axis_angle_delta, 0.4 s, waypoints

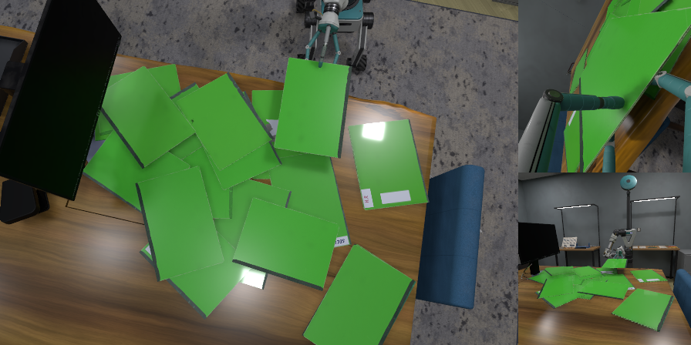R 708 -212 117, 96 -19 -21, -21 4 -98, 63, tips 0 22 183, 34 30 200, -35 30 200. Base. Camera 1454 -439 1418, -25 0 -97, -1 100 1

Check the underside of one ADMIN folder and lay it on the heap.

position: -0.1 0.0 -1.6; rotation: -0.35 -0.83 -0.43 1.1; gripper: 6.2; thumb: 0.0 1.2 -0.8; index: 0.0 -1.0 0.0; middle: 0.1 -1.0 0.0
